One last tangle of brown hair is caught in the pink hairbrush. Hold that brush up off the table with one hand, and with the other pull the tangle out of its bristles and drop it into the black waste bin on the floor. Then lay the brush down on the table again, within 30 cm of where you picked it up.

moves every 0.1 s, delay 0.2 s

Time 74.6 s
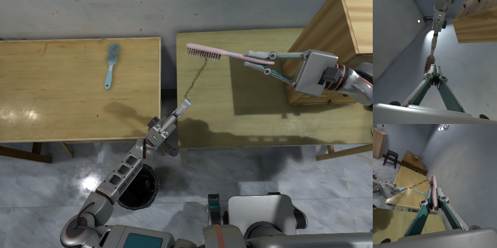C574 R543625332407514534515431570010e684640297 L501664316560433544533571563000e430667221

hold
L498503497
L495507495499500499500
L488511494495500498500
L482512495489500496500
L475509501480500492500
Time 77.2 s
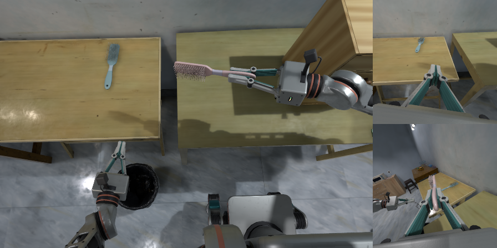C574 R534638327406521526530518594010e671661297 L442694285501543590598518491000e441591188

R488517494466503509500 L486582475492491495500
R488517494466503509500 L486581474492491495500
R488517494466503509500 L485579473492490495500
R488517494466504509500 L483576468490488495500
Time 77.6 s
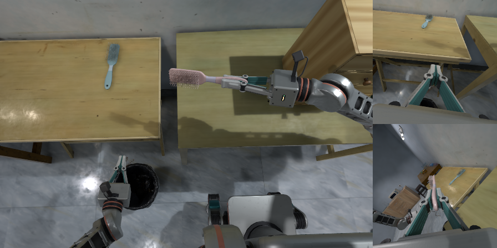C574 R530644326405521522530555578010e665671295 L437721277495552585599510500000e431607194

R488517493467504509500 L480572462489487494500
R489517494467504509500 L478565458489485494500
R489517494467504508500 L477558457489484494500
R489516494468503508500 L481545463491486495500
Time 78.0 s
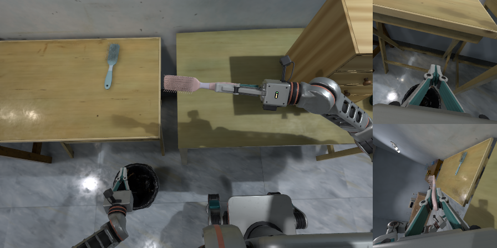C574 R526650323403519518525583549010e658681290 L431747267488560579599505511000e426625199

R489515494470503508500 L486532472493490496500
R492512495476502506500 L492518484496494498500
R494509497482502505500
hold
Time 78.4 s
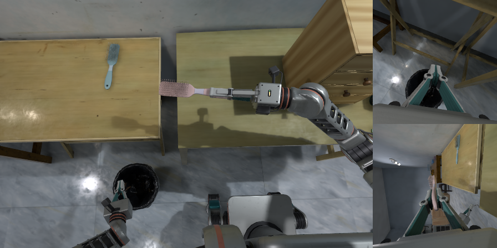C574 R522655321402516516518597514010e652691284 L425763254481569570596500526000e425635201

hold
hold
hold
hold
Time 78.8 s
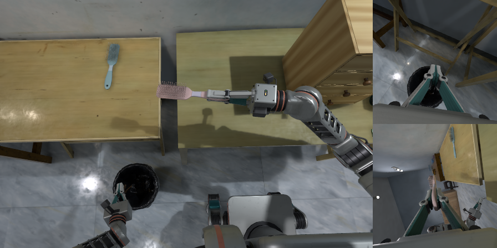C574 R521657321402514515514599498010e649695281 L424765252480570568596500529000e425636201

hold
hold
hold
hold
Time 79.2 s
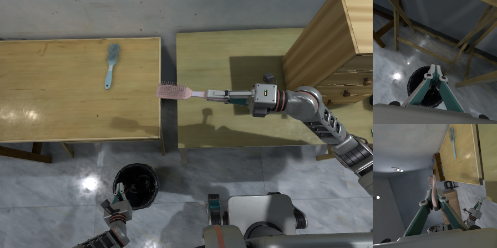C574 R521657321402514515514599498010e649695281 L424765252479570568596500529000e425636201

hold
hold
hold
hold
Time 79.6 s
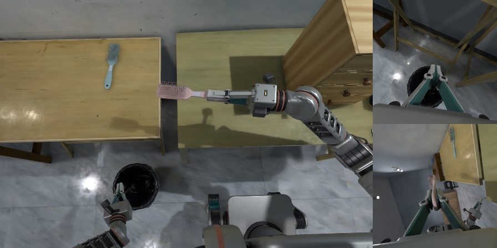C574 R521657321402514515514599498010e649695281 L424765252479570568596500529000e425636201

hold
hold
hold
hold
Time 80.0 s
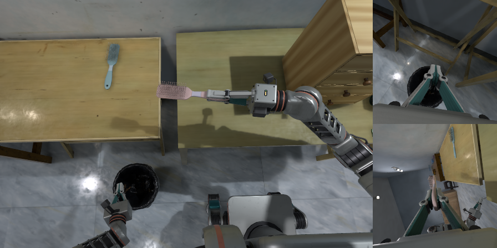C574 R521657321402514515514599498010e649695281 L424765252479570568596500529000e425636201

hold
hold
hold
L500500500500500500540
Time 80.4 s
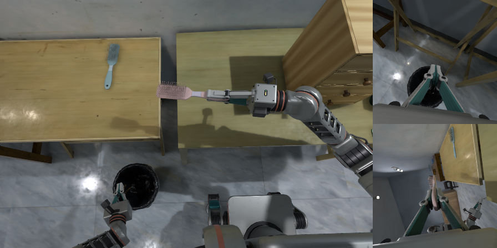C574 R521657321402514515514599498010e649695281 L424765252479570568596500529000e425636201

L500500500500500500540
L500500500500500500540
L500500500500500500540
L500500500500500500540
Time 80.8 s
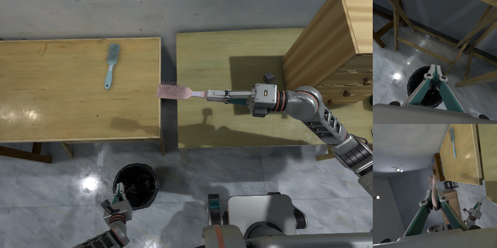C574 R521657321402514515514599498010e649695281 L424765252479570568596500529000e425636201

L500500500500500500522
hold
hold
hold
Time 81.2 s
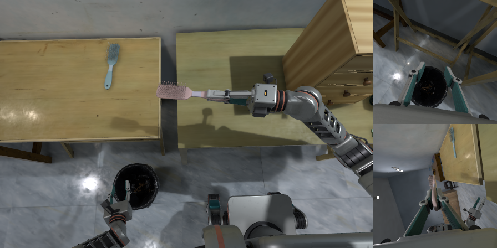C574 R521657321402514515514599498010e649695281 L424765252479570568596500529060e425636201

hold
hold
L503491503499501500496
L507481508499503501500
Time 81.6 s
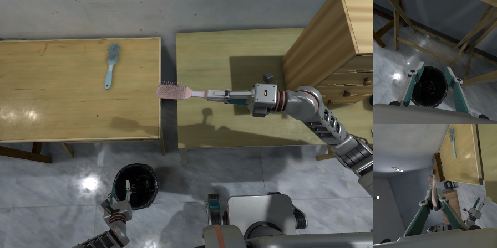C574 R521657321402514515514599498010e649695281 L424765252479570568596500529060e425636201

L514462516498507501500
L520447522497510502500
L525434527496513503500
L528427530496515504500
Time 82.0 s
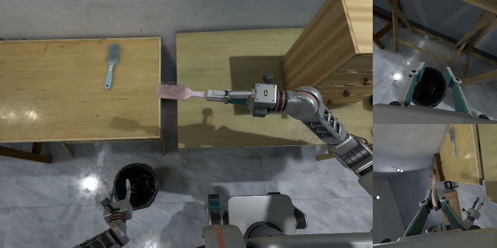C574 R521657321402514515514599498010e649695281 L426760254481571568597501526056e425631201

L531425530496517504500
L532424530495519504500
L533424530495520504500
L534424530495520504500
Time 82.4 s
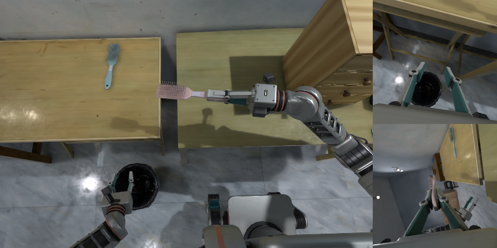C574 R521657321402514515514599498010e649695281 L434737264488574566599506511056e430608198

L535424529495521504500
L536425529494521505500
L535425528494522505500
L535426528494522506500
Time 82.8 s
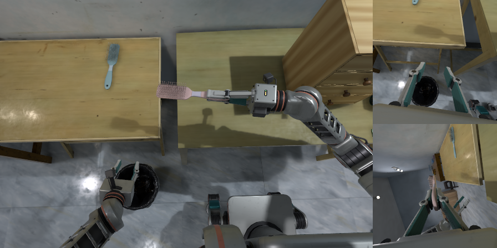C574 R521657321402514515514599498010e649695281 L445712274499578563599511488056e444584197

L535426528494523506500
L537426528494525506500
L540427529493526505500e483525485
L541428529492527505500e478523505
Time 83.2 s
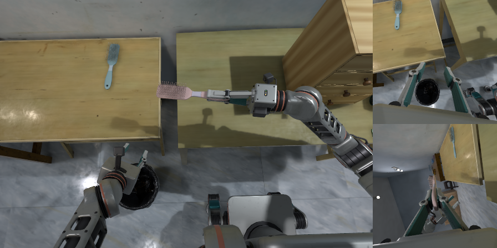C574 R521657321402514515514599498010e649695281 L457687283508582556591516463056e454576184

L541430530492528506500
L542433530491530507500
L544439531491531507500
L545445531491532507500e505483564
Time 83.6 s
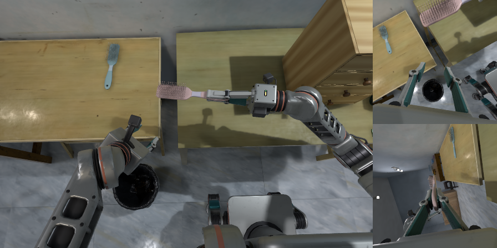C574 R521657321402514515514599498010e649695281 L470663293517588544574518435056e449581184

L543454531491533506500e509485569
L542462530490533506500e510490572
L539473529490533506500e513495573
L537483529490533506500e517498573
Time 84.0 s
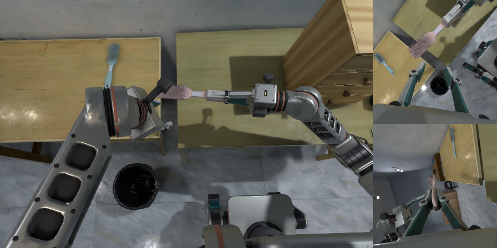C574 R521657321402514515514599498010e649695281 L485643303521594527544516412056e451575203

L535496529491532506500e519503571
L533508529492529506500e519508569
L531520528493523505500e515515562
L527528526495516503500e508521553
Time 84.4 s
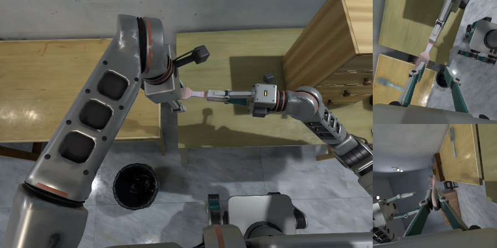C574 R521657321402514515514599498010e649695281 L497635312519598508507507401056e457573227

L520528521e501523540
L513523515500504500500e495522526
L507513508e494515513
hold
